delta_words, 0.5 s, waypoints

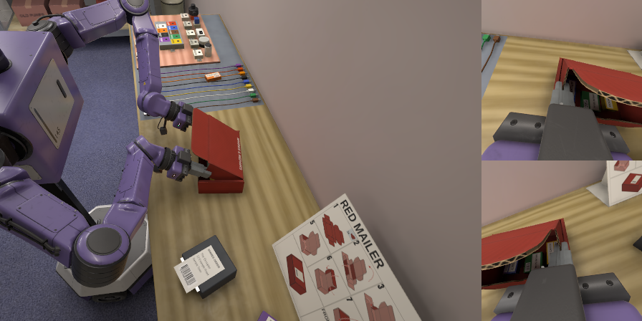R -45 721 503, 86 50 5, 4 3 -100, 2. L -61 721 714, 86 50 6, 8 -2 -100, 2. Base. Camera 832, 7 79 61, 100 -9 0

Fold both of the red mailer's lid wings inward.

R right 1 down 2 near 1 tipright 1 close 2 L right 1 down 1 tipright 1 close 2 B500500500
